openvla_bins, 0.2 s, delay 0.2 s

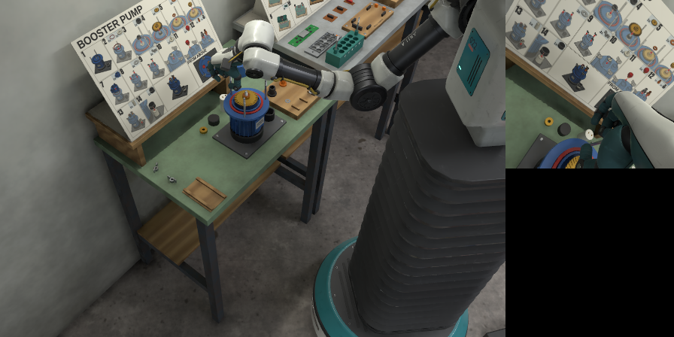R -78 -234 1379, 0 63 77, -78 -48 39, 18, tips 17 24 107, 17 70 108, 6 44 74, -10 40 66, -22 40 59. Base. Camera 1898, 0 -63 -77

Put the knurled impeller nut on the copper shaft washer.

128 127 130 127 128 128 48 128 128 128 128 128 128 128 128 128 128 128 128 128 128 128 130 104 145
